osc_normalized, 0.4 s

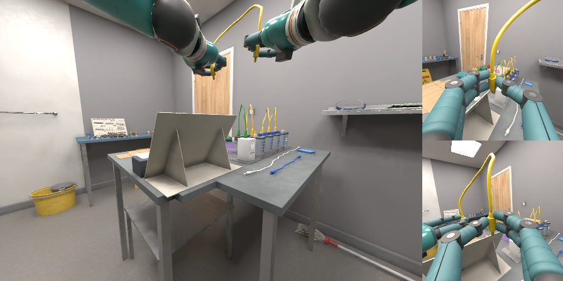R 617 -3 426, 90 39 22, 40 -92 -3, 7, tips 0 -14 144, 12 8 146, -12 11 145. L 675 136 405, 100 -3 2, -4 -100 4, 7, tips 0 12 145, 12 -11 146, -12 -12 147. Base. Camera 197 22 241, 96 24 -14, 24 -97 0

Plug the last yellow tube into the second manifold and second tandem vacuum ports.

[0.000, 0.000, 0.000, 0.000, 0.000, 0.000, 1.00, 0.000, 0.000, 0.000, 0.000, 0.000, 0.000, 0.000, 0.000, 0.000, 0.000, 0.000, 0.000, 0.000, 0.000, 0.000, 1.00, 0.000, 0.000, 0.000, 0.000, 0.000, 0.000, 0.000, 0.000, 0.000, -0.072, -0.335, 0.010]
